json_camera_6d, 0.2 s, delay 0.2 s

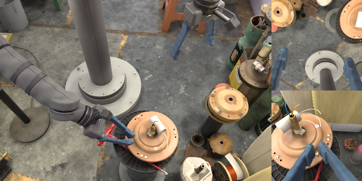R -22 166 751, 75 49 45, -16 79 -60, 9. L 183 -139 702, 0 55 83, -90 37 -24, 124. Camera 1316, 0 -55 -83
{"right": {"position": [-0.022, 0.166, 0.751], "rotation": [0.647, -0.375, -0.664, -0.156, 0.787, -0.597], "gripper": 0.009}, "left": {"position": [0.183, -0.139, 0.702], "rotation": [0.443, 0.748, -0.495, -0.897, 0.369, -0.244], "gripper": 0.124}}

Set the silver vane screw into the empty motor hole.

{"right": {"position": [0.005, 0.206, 0.743], "rotation": [0.490, -0.408, -0.770, -0.239, 0.787, -0.569], "gripper": 0.007}, "left": {"position": [0.183, -0.139, 0.702], "rotation": [0.443, 0.748, -0.495, -0.897, 0.369, -0.244], "gripper": 0.124}}
